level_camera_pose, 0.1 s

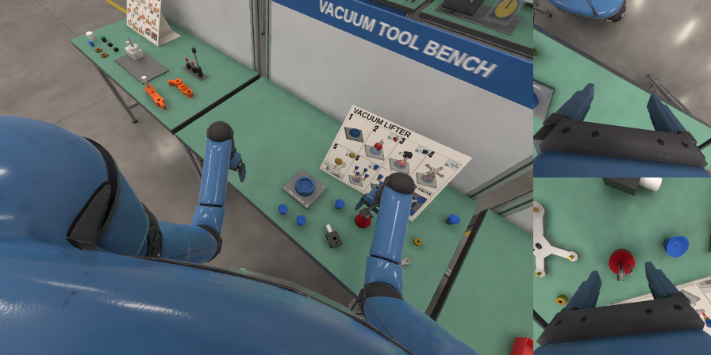R 377 779 308, 0 100 -1, -67 0 74, 78. L -139 731 460, 0 100 0, -92 0 39, 94. Base. Camera 851, 0 86 52, 100 0 0
R594695327500600499433500574078 L465683365500600500408500539094 B500500500

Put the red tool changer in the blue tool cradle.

R594702327500600500433500574078
